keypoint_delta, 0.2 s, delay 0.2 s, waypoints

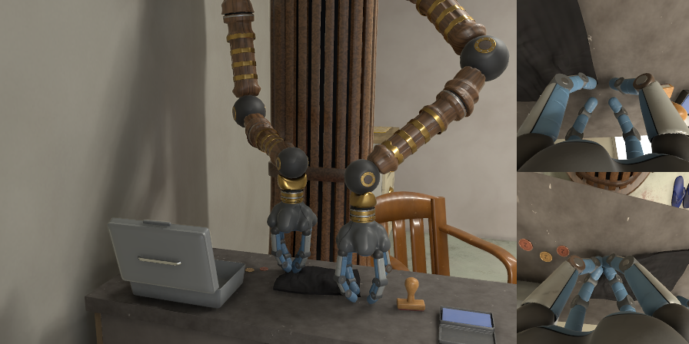R 85 550 1334, 0 100 0, 59 0 -81, 5, tips 0 -11 179, 9 -2 178, 0 14 179, -13 0 179. L 246 556 1172, 3 100 -6, 90 0 44, 39, tips 0 30 179, 30 0 179, 0 -29 179, -30 0 179. Camera 577, 0 21 98, 100 1 0

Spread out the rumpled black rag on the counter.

R498501502504500497499500504t500533475i459502463m500455462r544500462 L500502501505501501496501497t500500500i504500502r501500500
